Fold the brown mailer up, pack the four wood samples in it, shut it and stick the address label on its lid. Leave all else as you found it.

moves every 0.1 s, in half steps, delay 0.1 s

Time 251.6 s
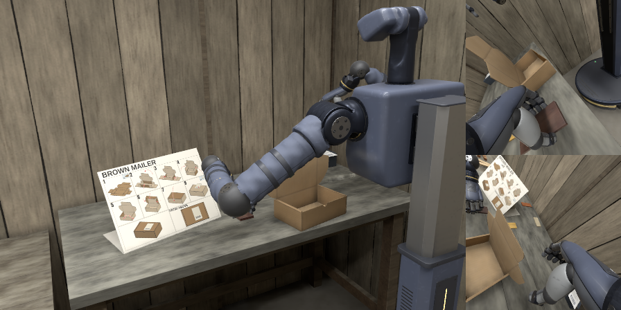C518 R586593653500600500408500540076t515501624i521592626m504592625r487593622l473591609e674585652 L499661580501600500412502453050t515493624i521428626m504428626r487429621l473433609e496612496

B528501545
B518501528
R505498497 L504496500 B508500512
R509498496
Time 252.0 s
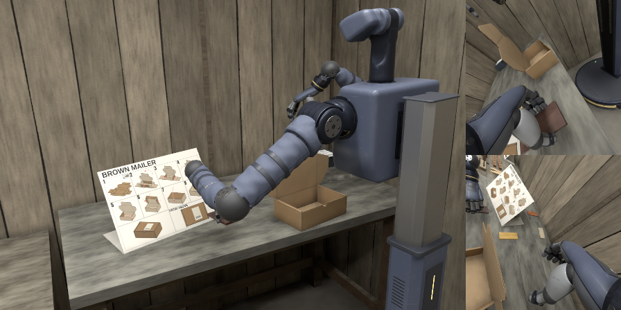C518 R566593657500600500404500529076t515501624i521592626m504592625r487593622l473591609e658585664 L488661575502600501418502443050t515493624i521428626m504428626r487429621l473433609e496612492

L506496499
hold
hold
hold
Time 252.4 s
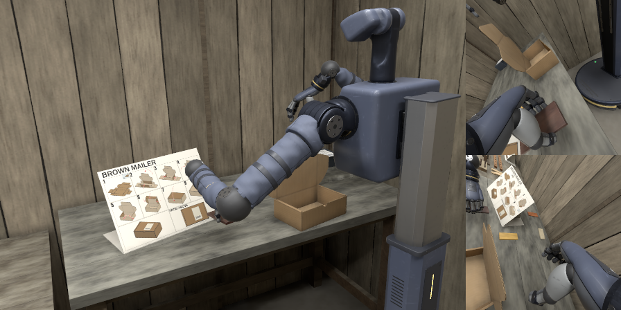C518 R568593657500600500404500529076t515501624i521592626m504592625r487593622l473591609e659585664 L489660575501600501418501443050t515493624i521428626m504428626r487429621l473433609e496612492

Lt502479498m501508497r500500501
hold
hold
Lt500479498r500502500
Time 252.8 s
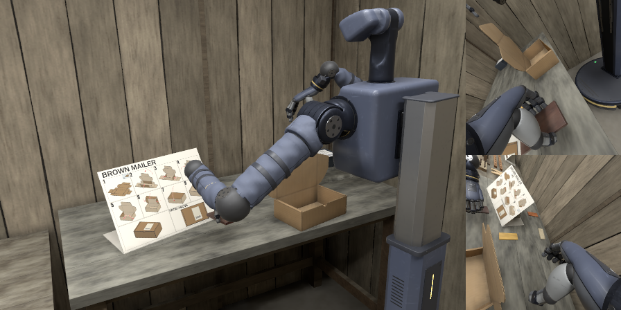C518 R567593657500600500404500529076t515501624i521592626m504592625r487593622l473591609e659585664 L489660575501600501418501443050t516493624i521428626m504428626r487429622l473433609e496612492

L501498506
L507492543500504500500
L514486582500506500500
L517482598500508500500
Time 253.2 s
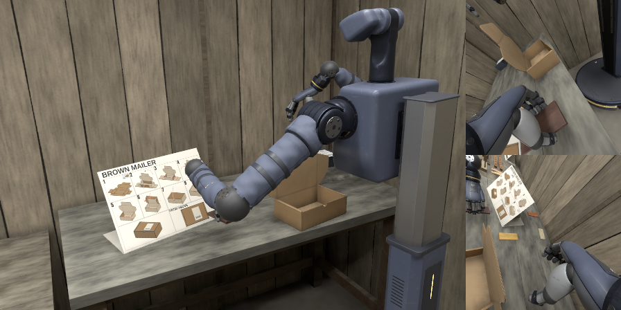C518 R567593656500600500404500529076t515501624i521592626m504592625r487593622l473591609e659585664 L490659581502600501417502445050t516493624i521428626m504428625r487429622l473433609e495615501

L518482600500508500500
L518482600501508502500
L517482598501508502500
L518480595502508499500
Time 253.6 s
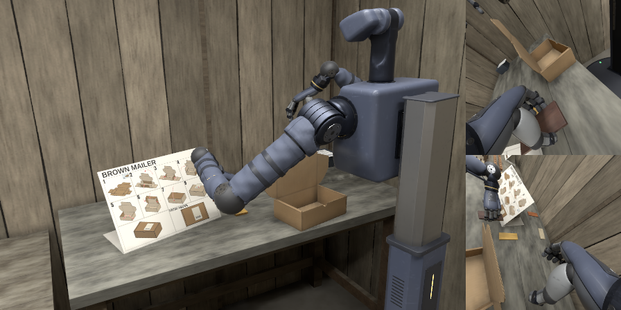C518 R567593657500600500404500529076t515501624i521592626m504592625r487593622l473591609e658585664 L493656604501600500413501450050t516493624i521428626m504428625r487429622l473433609e494618524

L518484595502508499500
L516502590501508502500
L514522582501508502500
L513548569501508502500
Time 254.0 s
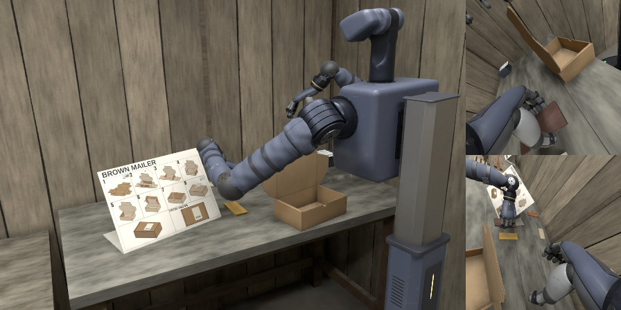C518 R567593657500600500404500529076t515501624i521592626m504592625r487593622l473591609e659585664 L497655624502600500410501456050t516493624i521428626m504428625r487429622l473433609e496616545

L510564555503506501500
L505544531503504501500
L502514508t499479498i500511498m500507498r500503499
L500500500
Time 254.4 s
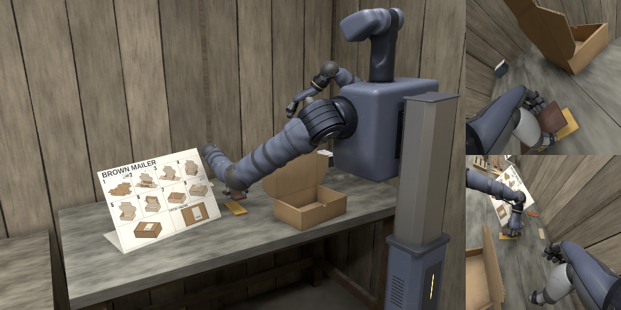C518 R567593657500600500404500529076t515501624i521592626m504592625r487593622l473591609e659585664 L499665634502600500409501460050t516493624i521428626m504428625r487429622l473433609e500616554

hold
L501504497
L501530493
L502552490e516520497
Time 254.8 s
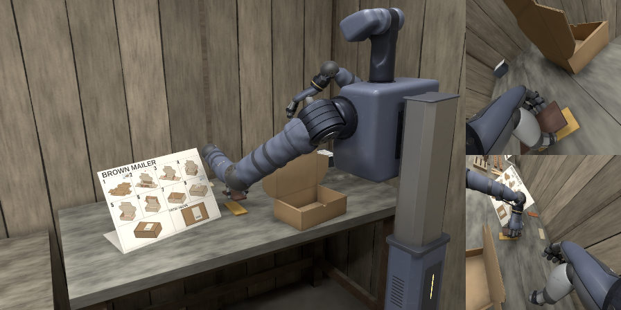C518 R567593657500600500404500529076t515501624i521592626m504592625r487593622l473591609e659585664 L499666634501600501409501460050t515493624i521428626m504428626r487430622l473433609e501617554

L503548492
L501530497
L499522498
L500520500t499484499i500508498m500505498r500501500
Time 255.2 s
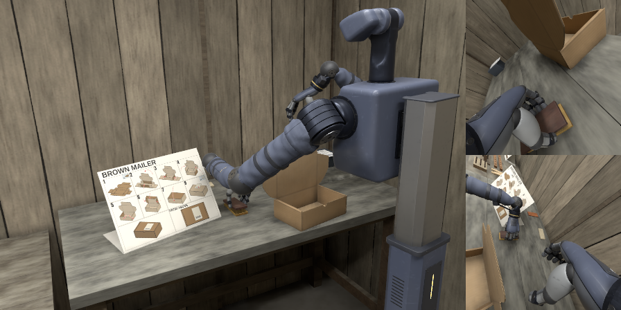C518 R567593657500600500404500529076t515501624i521592626m504592625r487593622l473591609e659585664 L499675633501600501409501460050t515493624i521428626m504428626r487430622l473433609e503619554

L500514500t500495500i500503500m500502500
L497504499t500501500i500499500m500499500r500499500l500499500
L496500497t500502500i500498500m500498500r500498500l500497500
L494500496t500502500i500496500m500496500r500497500l500496500
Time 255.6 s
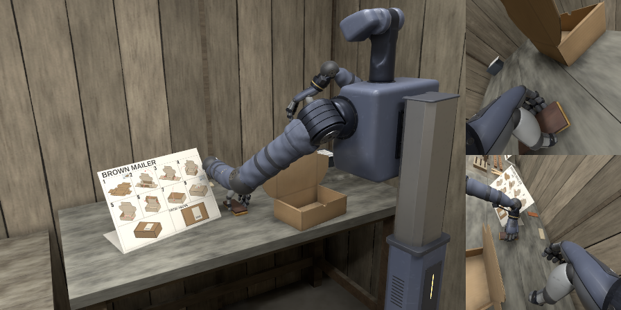C518 R567593657500600500404500529076t515501624i521592626m504592625r487593622l473591609e659585664 L499677633501600501409501460053t516495624i521427626m504427626r487429622l473432609e504620554

L495500498t500503500i500496500m500495500r500496500l500495500
L495500498t500509500i500484500m500484500r501486500l500482500
Lt500506500i500484500m500485500r501484500l500480499
L497500499t500501500i500489499r500486499
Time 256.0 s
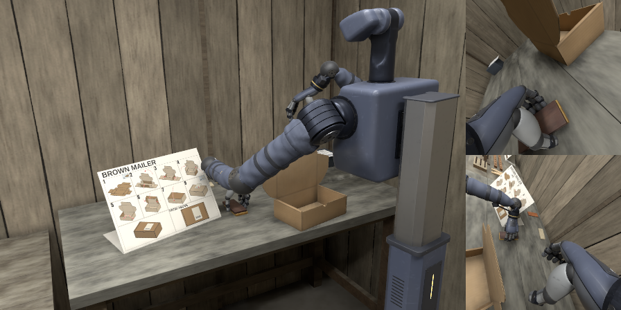C518 R567593657500600500404500529076t515501624i521592626m504592625r487593622l473591609e659585664 L498678632501600501409501459071t515502624i521415626m504415626r487418622l473418610e503619554

L497508499t500496500
L499514498t500496500
L500514500l500499500
L500512500
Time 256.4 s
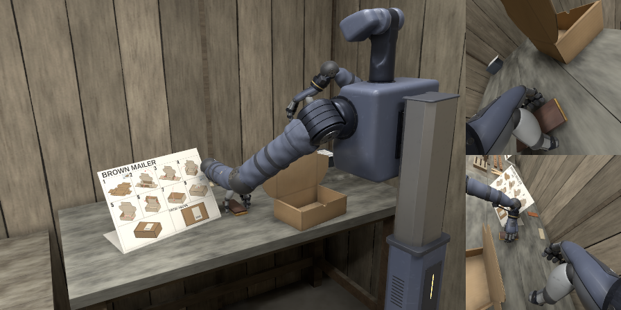C518 R567593657500600500404500529076t515501624i521592626m504592625r487593622l473591609e659585664 L497680632501600501409501459075t516499624i521408625m504409626r487408621l473409608e504619555

Ll500498500
Lt499499500m500499500
Lt499495500i500505500m500504500r500505500l500504501
Lt499494500i500506500m500505500r500506500l499505501
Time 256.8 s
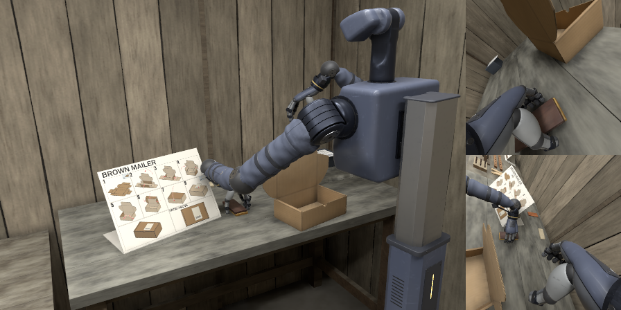C518 R567593657500600500404500529076t515501624i521592626m504592625r487593622l473591609e659585664 L497680632501600501409501459075t516499624i521409625m504409625r487408621l473408608e504619555

Li500506500r500506500l499504500
Lt500494500i500506500m500505500r500506500l499500499
Lt500494500i500506500m500505500r500505500l499498499
Lt500494500i500505500m500505500r500505500l499497498
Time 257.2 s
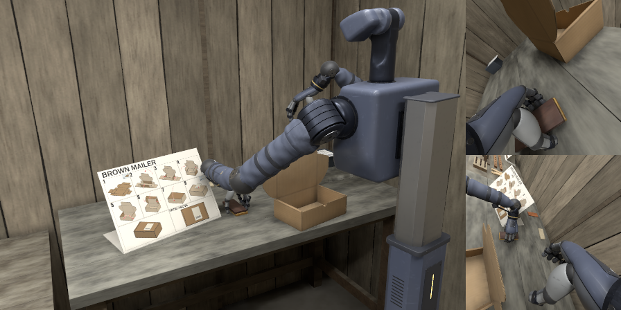C518 R567593657500600500404500529076t515501624i521592626m504592625r487593622l473591609e659585664 L497680632501600501409501459065t515496624i521417625m504414625r487416621l473417611e504619555

Lt500493500i500505500m500505500r500505500l499497498
Li500505500m500505500r500505500l499497498
Lt500493500i500505500m500505500r500505500l499492498
Lt500493500i500499500m500505500r500505500
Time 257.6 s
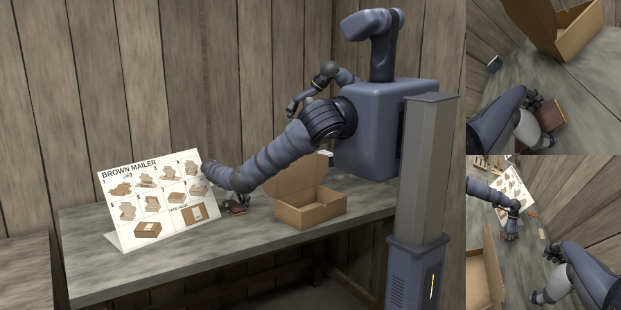C518 R567593657500600500404500529076t515501624i521592626m504592625r487593622l473591609e659585664 L497680632501600501409501460057t515493624i521423625m504419625r487422621l473417611e504619555

Lm500505500r500505500
Lt500498500m500505500r500499500
Lm500505500
Lt500497500m499500500r501500500
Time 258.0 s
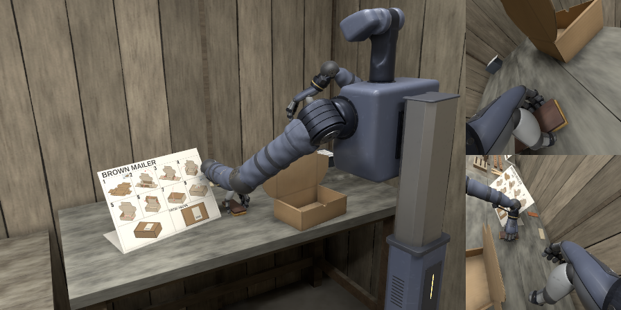C518 R567593657500600500404500529076t515501624i521592626m504592625r487593622l473591609e659585664 L497680632501600501409501460054t515492624i521421625m504424625r487424621l472410609e504619555

Lt500490500i500504500m500501500
Lt501483499i500507499m500503499
Lt501479498i500509499m500505499r500502500l500501500
hold
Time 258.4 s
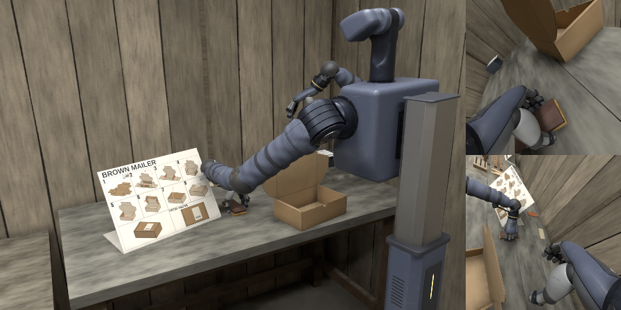C518 R567593657500600500404500529076t515501624i521592626m504592625r487593622l473591609e659585664 L497680632501600501409501460051t515490624i521424625m504424625r488424622l473410609e504619555

Lt501480498i500508499m500506499r500503500
Lm500507499l500502500
L502506499499500498500
Lr500503499
Ll500502500
L502504499
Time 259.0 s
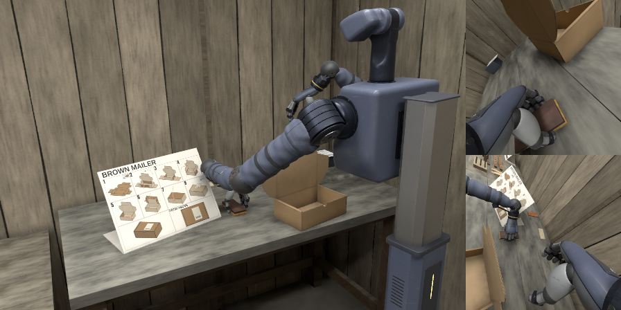C518 R567593657500600500404500529076t515501624i521592626m504592625r487593622l473591609e659585664 L497680632501600501409501460050t515490624i521425625m504424625r488425621l473414609e504619555

L502494499
L501478497m501506499r500502500l500501500
L499448485
L500428467500498500500
L502428442500496500500t500481498m500507498l500501500
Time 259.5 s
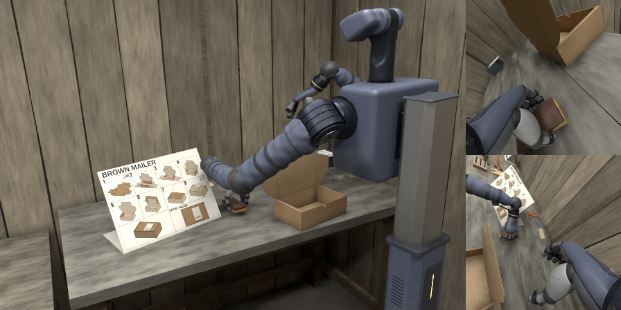C518 R567593657500600500404500529076t515501624i521592626m504592625r487593622l473591609e659585664 L497672630501600500409501459050t516489624i521424625m504424626r488425621l473415609e500619549

L503440421
L507454411499496498500
L515462409499494498500e488506404
L526472410500494500500r500503500l500501500
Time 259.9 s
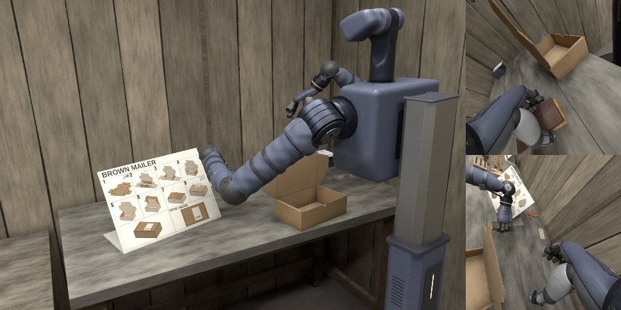C518 R567593657500600500404500529076t515501624i521592626m504592625r487593622l473591609e659585664 L499660612501600501410501456050t516489624i521424625m504424626r488425621l473416609e496620527

L535482411500496500500
L541486408499496498500
L543488407499494498500
L543490407497494499500e509474396
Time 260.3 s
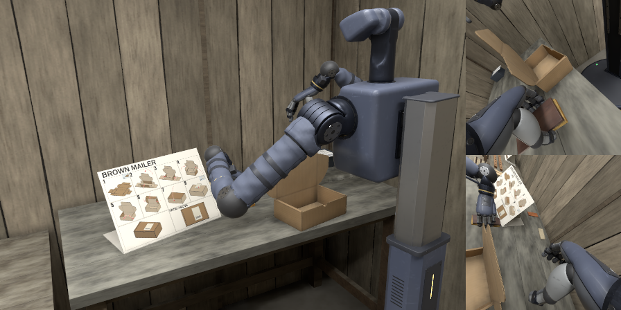C518 R567593657500600500404500529076t515501624i521592626m504592625r487593622l473591609e659585664 L507656592500600501412501453050t516489624i521424625m504424626r487425622l473417609e496617504

L545492413497494499500
L552492432500494500500
L560494459500496500500
L570496494498496501500
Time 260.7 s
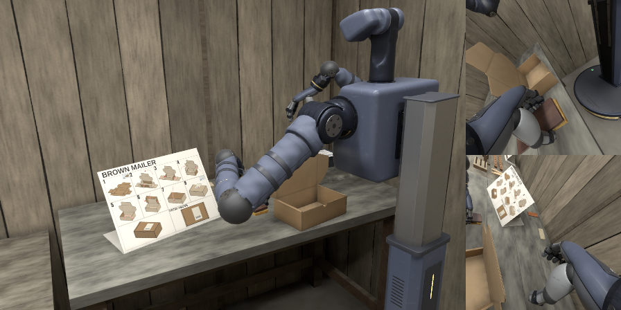C518 R567593657500600500404500529076t515501624i521592626m504592625r487593622l473591609e659585664 L518654575500600501414500449050t516489624i521424625m504424626r487425622l473417609e498611487

L578498525t499481498i499508499r501503499l500501500
L585500544499496498500
L588500551
L589498553500496500500
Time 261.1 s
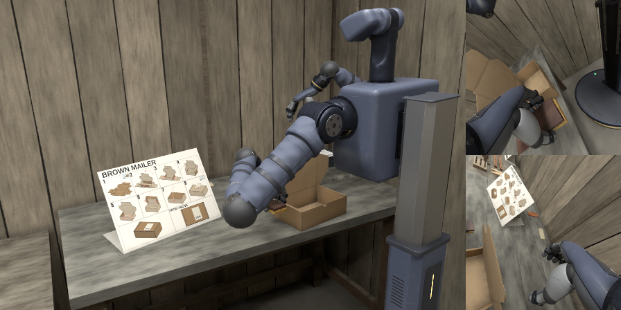C518 R567593657500600500404500529076t515501624i521592626m504592625r487593622l473591609e659585664 L536654581500600500416500446050t516489624i521424625m504424626r488425621l473418609e502622497

L587498554
L583502559502498499500
L577506566502498499500
L572506570
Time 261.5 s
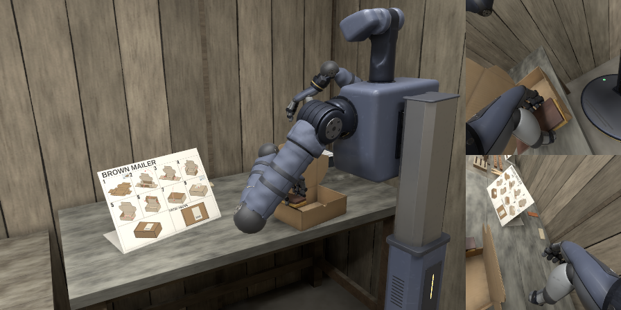C518 R567593657500600500404500529076t515501624i521592626m504592625r487593622l473591609e659585664 L555654594500600500417500445050t515489624i521424625m504424626r488425621l473418609e511634516

L565506569
L539504541
L510502513
hold
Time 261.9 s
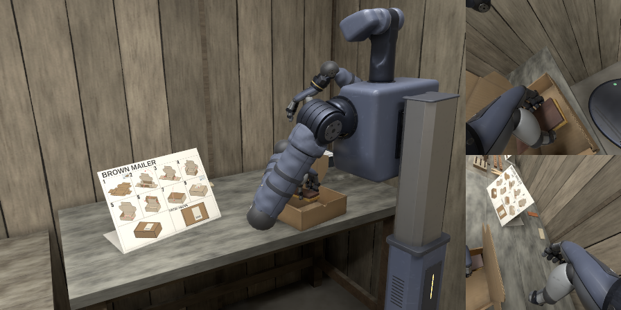C518 R568593657500600500404500529076t515501624i521592626m504592625r487593622l473591609e659585664 L566656606500600499417500444050t515489624i521424625m504424626r488425621l473418609e517638528

hold
L499498498t498481498r500502500l500501500
hold
L500514500
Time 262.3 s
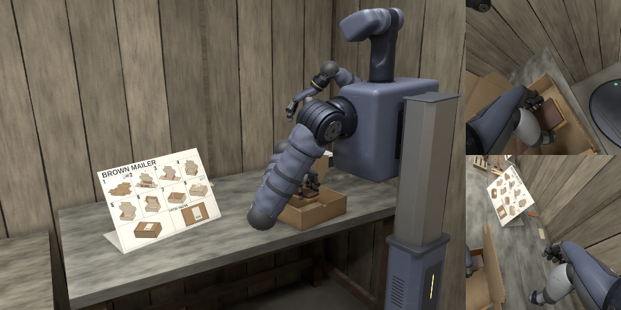C518 R567593657500600500404500529076t515501624i521592626m504592625r487593622l473591609e659585664 L565655606500600500417500444050t515489624i521424625m504424626r488425622l473419609e517638527

L497542499
L496558497
L496562497
L497558499
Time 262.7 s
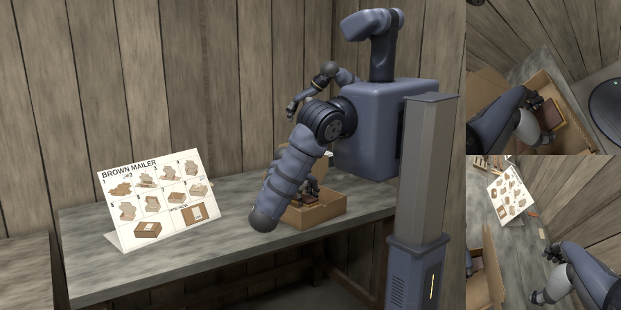C518 R567593657500600500404500529076t515501624i521592626m504592625r487593622l473591609e659585664 L565665605500600500417500444050t514489625i521424625m504424626r488424622l473419609e519639523

L497550499
L497540499
L500528500
L500520500
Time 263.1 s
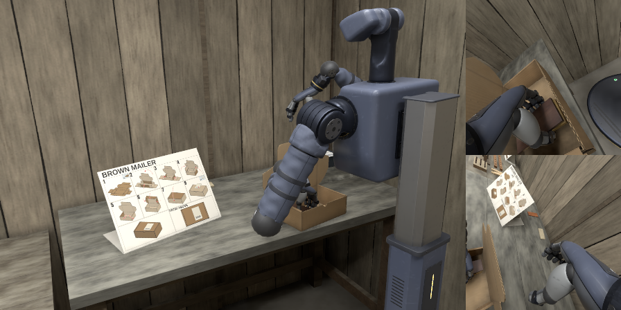C518 R567593657500600500404500529076t515501624i521592626m504592625r487593622l473591609e659585664 L564676605500600500417500444050t514489625i521424625m504424626r488424622l473419609e520640520

L500518500
L500514500t500490499i500504500m500504499r500502500
L499506498t500499500i500501500m500500501r500500501
Lt500502500i500499500m500498500r500498500l500498500
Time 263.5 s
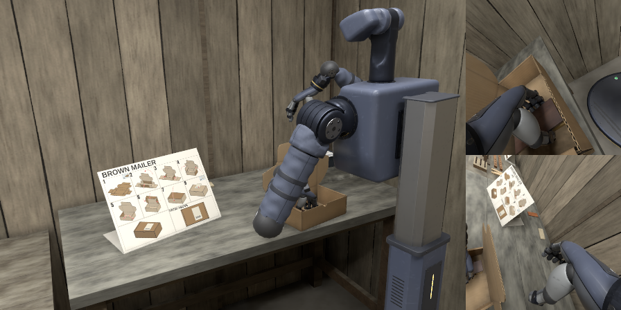C518 R567593657500600500404500529076t515501624i521592626m504592625r487593622l473591609e659585664 L564679605500600500417500444051t514489624i521424626m504423626r488424622l473419609e521640519

Lt500502500i500497500m500497500r500497500l500497500
Lt500503500i500496500m500496500r500496499l500496500
Lt500507500i500491500m500489500r500490500l500493500
Li500490500m500486499r500489500
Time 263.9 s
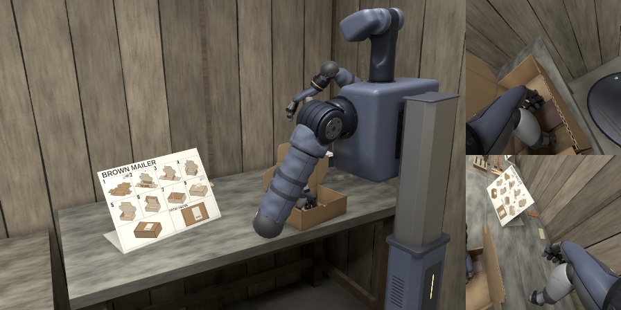C518 R567593657500600500404500529076t515501624i521592626m504592625r487593622l473591609e659585664 L564679605500600500417500444058t514493625i521420626m504420626r488420622l473415609e521640519

Lt501502500m500487499
Lm500495499l500498499
Lm500502500
Lt500499500
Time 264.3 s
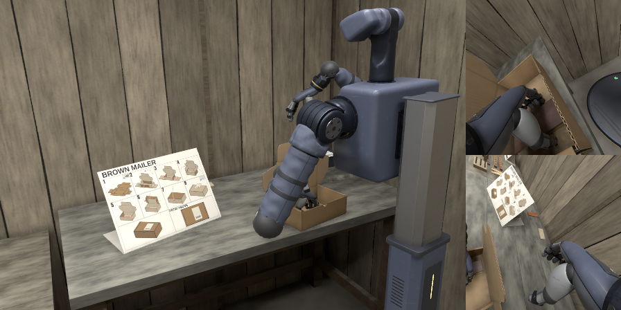C518 R567593657500600500404500529076t515501624i521592626m504592625r487593622l473591609e659585664 L564679605500600500417500444073t515497625i521411626m504407625r488410622l473411609e521640519

Lm500503500
hold
L497500499
hold
hold
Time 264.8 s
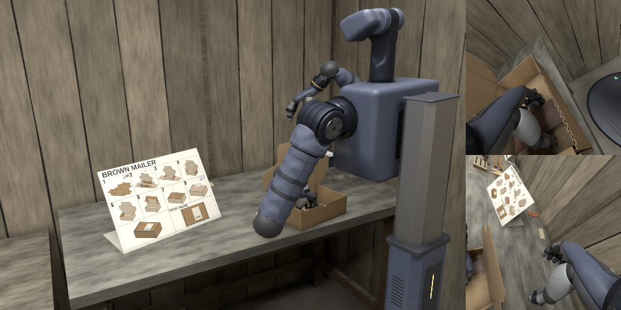C518 R567593657500600500404500529076t515501624i521592626m504592625r487593622l473591609e659585664 L564679605500600500417500444070t515496625i521411626m504410625r488410622l473412609e521640519

R494502520 L499492498
R482504555 L499478498
R471506580 L500470500
R469508590 L498468501
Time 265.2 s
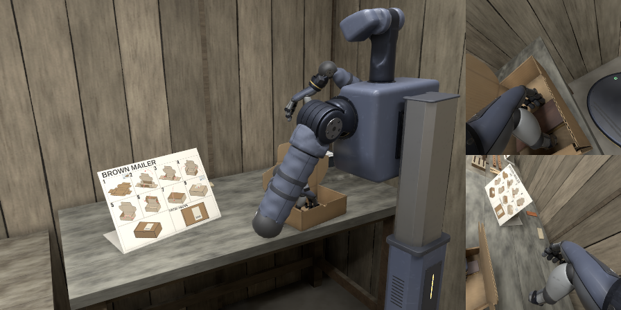C518 R565594665500600500404500529076t515501624i521592626m504592625r487593622l473591609e656585664 L564676605500600500417500444070t515496625i521411626m504410625r488410622l473412609e520639520

R468508588 L497452499
R470506587 L497422495
R478504566 L490410487500498500500t500496500i500504500m500505500r500505500l499501500
R490500531 L476422478498496501500
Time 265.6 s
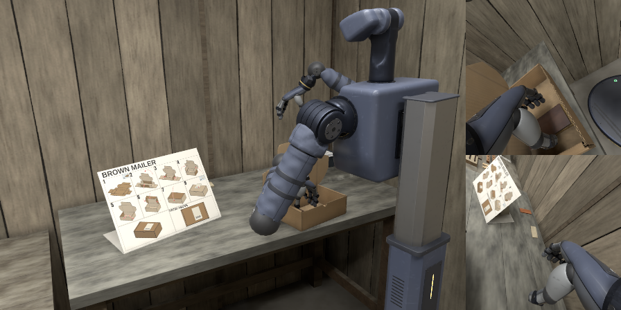C518 R558595684500600499404501529076t515501624i521592626m504592625r487593622l473591609e650584664 L563662604500600501417500444070t515496625i521411626m504411625r488410622l473412609e516638522

R498498505 L456444463498496501500t500496500i500504500
L436466448500492500500t500497500i500501500m500501500
L423480439500490500500t500491500i500504500m500502500
L418484437500490500500t500498500i500501500m500501500
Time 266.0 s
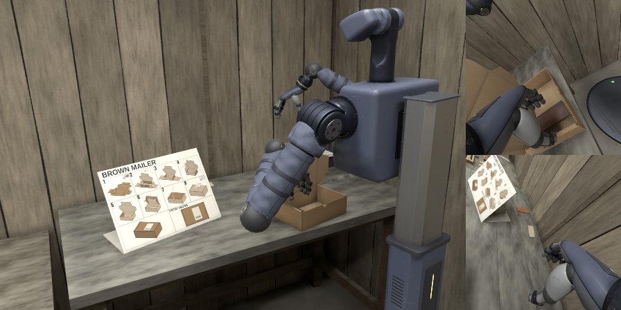C518 R557596686500600500404500529076t515501624i521592626m504592625r487593622l473591609e649584664 L552651595500600500420500440061t515491625i521415626m504415625r488415622l473416611e508631510

L418484439500490500500t500501500
L419486441497490499500t500504500
L419486441498490501500i500499500
L419484441498490501500
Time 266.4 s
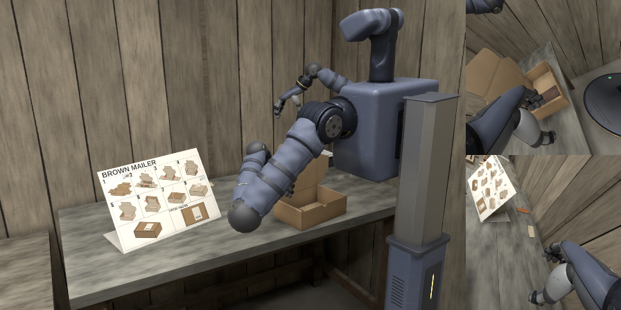C518 R557596686500600500404500529076t515501624i521592626m504592625r487593622l473591609e649584664 L533648581500600500425500434059t515490625i521416626m504416625r488415622l473416611e501616489

L440488453500492500500
L472494478
L494500496498500501500
hold
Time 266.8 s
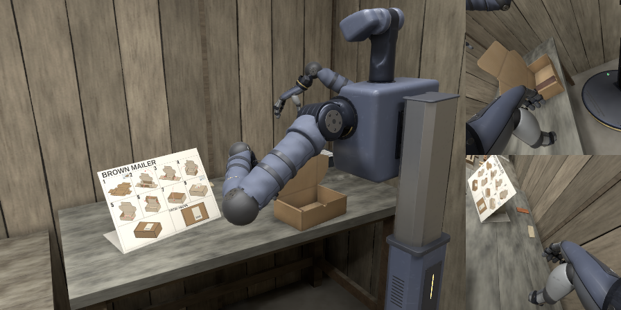C518 R557595685500600500404500529076t515501624i521592626m504592625r487593622l473591609e649584664 L523645573500600501428501430060t515491625i521416626m504416625r488415622l473416611e500608481

hold
R500494500 L500494500
R499480498e500478500 L502482499e500484500
R499464498e500462500 L500466500e502466499
